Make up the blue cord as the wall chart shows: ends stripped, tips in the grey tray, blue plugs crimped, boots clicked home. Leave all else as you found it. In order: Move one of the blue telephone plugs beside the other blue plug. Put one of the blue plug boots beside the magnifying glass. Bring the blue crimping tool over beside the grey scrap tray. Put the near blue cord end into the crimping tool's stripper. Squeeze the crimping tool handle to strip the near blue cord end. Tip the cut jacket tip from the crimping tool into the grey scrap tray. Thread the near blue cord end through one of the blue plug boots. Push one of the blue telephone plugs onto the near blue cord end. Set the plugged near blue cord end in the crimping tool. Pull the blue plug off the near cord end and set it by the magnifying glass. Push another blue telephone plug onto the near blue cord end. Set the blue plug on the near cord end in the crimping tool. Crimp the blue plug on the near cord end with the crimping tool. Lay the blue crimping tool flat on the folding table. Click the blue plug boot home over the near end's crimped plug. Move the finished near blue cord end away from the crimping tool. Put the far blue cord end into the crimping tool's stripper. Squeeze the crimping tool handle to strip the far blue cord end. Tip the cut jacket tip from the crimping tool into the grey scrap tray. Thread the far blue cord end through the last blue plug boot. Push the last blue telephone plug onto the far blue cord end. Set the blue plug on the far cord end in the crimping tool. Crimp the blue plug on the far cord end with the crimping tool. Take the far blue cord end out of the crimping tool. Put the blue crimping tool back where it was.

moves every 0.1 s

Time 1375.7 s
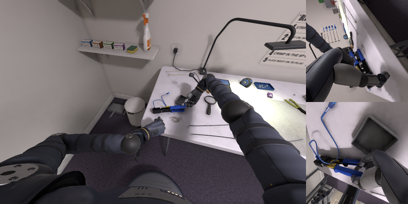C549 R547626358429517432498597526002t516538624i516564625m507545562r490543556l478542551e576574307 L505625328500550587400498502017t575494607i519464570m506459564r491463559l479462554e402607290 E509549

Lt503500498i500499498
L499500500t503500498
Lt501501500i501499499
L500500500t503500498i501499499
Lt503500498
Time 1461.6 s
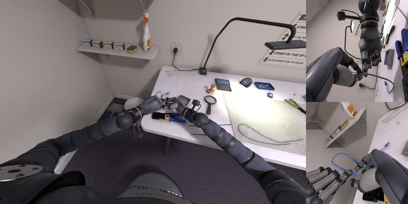C549 R512612351403519513514506599010t515529625i515565625m506544574r490540566l479539560e606610259 L508608349535546582416554506000t515462624i516446626m506455562r490457556l478458551e397607284 E509549

hold
hold
Rt500505500i501497500
Rt500506500i501496500
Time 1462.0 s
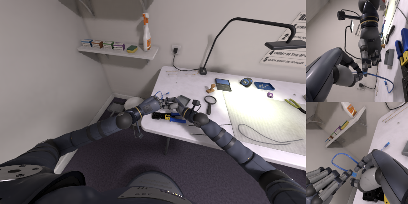C549 R512612351403519513514506599007t515531625i516563625m506544574r490540566l479539560e606610258 L508608349535546582416554506000t515462624i516446626m506455562r490457556l478458551e396607284 E509549

Ri500496500
Rt500505500i500496500 L501500500
Rt500505500i500496500
Rt499505500i500496500
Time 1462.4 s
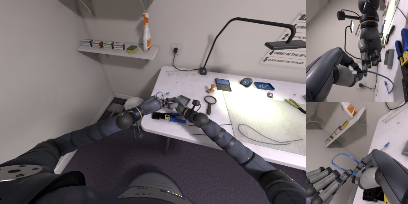C549 R512612351403519513514506599000t515536625i516559626m506544574r490540566l479539560e606610258 L508608349535546582416554506000t515462624i516446626m506455562r490457556l478458551e397607284 E509549

Rt500501499i500498500
Rt500507498i501494498m500500499r500500499l500500499
Rt501512496i502489496m500500497r500500497l500500497
Rt501515495i502486495l501500497
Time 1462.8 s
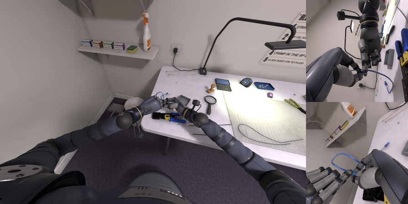C549 R512612351403519513514506599000t515538624i516558625m506544573r490540564l478539558e606610258 L508608349535546582416554506000t515462624i516446626m506455562r490457556l478458551e397607284 E509549

Rm500500497r500500497
Rm500500497r500500497l501501498
Rm500500497l501501498
Rm500500497r500500497l500500498
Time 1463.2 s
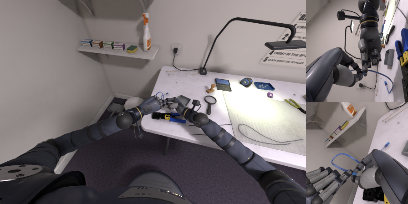C549 R512612351403519513514506599000t515538624i516557625m506544569r490540561l479540555e606610258 L508608349535546582416554506000t515462624i516446626m506455562r490457556l478458551e397607284 E509549

Rm500500497l500500498
Rm500500497r500501497l500500498
hold
Rm500500497r500501498l500501498
hold
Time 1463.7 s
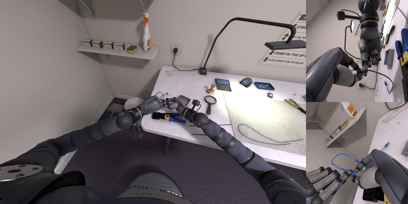C549 R512612351403519513514506599000t515538624i516557625m506544565r490541558l479540552e606610258 L508608349535546582416554506000t515462624i516446626m506455562r490457556l478458551e397607284 E509549

hold
Rm500501498r499501499l500501499 Lt502491497i501509497
Lt500501500i500501500
Lt500502500i500499500
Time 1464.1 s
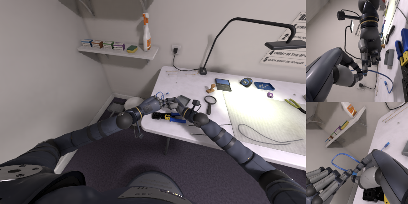C549 R512612351403519513514506599000t515538624i516557625m507545563r490542556l478542551e606610258 L508608349535546582416554506000t515463625i516445626m506455562r490457556l478458551e397607284 E509549

Lt500503500i500498500
Lt500503500i500496500
Lt500505500i499493500m500500502r500501502l500501501
Lt500503500m500503504r500502506l500501504
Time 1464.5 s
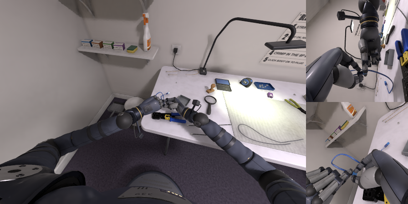C549 R512612351403519513514506599000t514538624i516557625m507545562r490542556l478542551e606610258 L508608349535546582416554506004t515467625i516441626m506455563r490458556l478459551e397607284 E509549

Lm500501505r500502506l500501503
Lm500502505r500502504l501501505
Lm500500507r500501503
Ll501501504
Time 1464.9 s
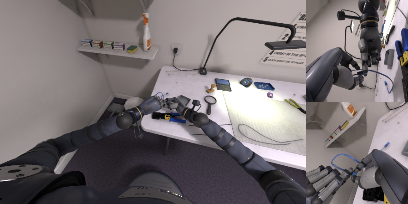C549 R512612351403519513514506599000t514538624i516557625m507545562r490542556l478542551e606610258 L508608349535546582416554506006t515469625i515437626m506458570r490460563l479460557e397607284 E509549

Lm500499504r500500502l500500502
Lr500500502
Ll500500501
Lr500499501
L499498500
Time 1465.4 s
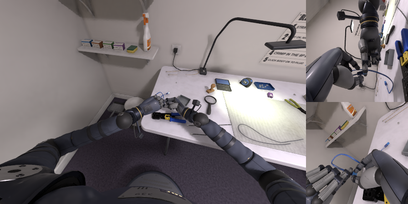C549 R512612351403519513514506599000t514538624i516557625m507545562r490542556l478542551e606610258 L508608349535546582416554506007t515469625i515437626m506457574r490460565l479461560e397607284 E509549

L497494501
L495492502
L495492502
L496494502
